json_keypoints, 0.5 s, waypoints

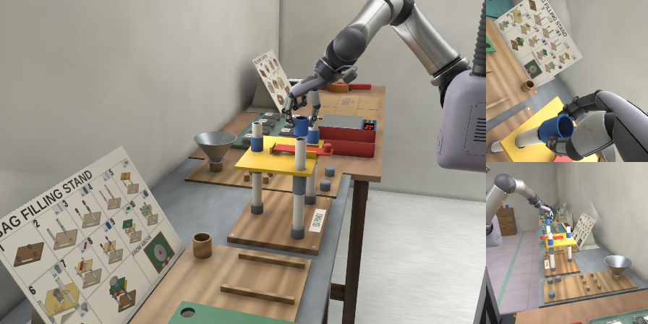R 438 125 315, 1 -1 -100, 98 21 1, 27, tips 13 18 104, 20 57 105, 5 57 105, -8 36 47. Base. Camera 234 1122 617, 31 -88 -37, -95 -33 -1
{"arm": {"points": [436.1, 126.5, 434.5, 414.9, 120.2, 314.3, 460.7, 130.0, 314.8], "thumb": [13.0, 17.6, 104.4], "index": [19.8, 57.1, 105.3], "middle": [5.1, 56.9, 105.3], "ring": [-8.4, 36.0, 46.6]}, "base": [0.0, 0.0, 0.000]}

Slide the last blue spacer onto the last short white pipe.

{"arm": {"points": [436.6, 126.6, 420.6, 422.6, 121.9, 300.5, 454.0, 128.6, 300.8], "thumb": [13.9, 31.7, 101.5], "index": [18.8, 50.7, 103.6], "middle": [5.1, 50.5, 103.1], "ring": [-8.4, 35.9, 46.9]}, "base": [0.0, 0.3, 0.000]}
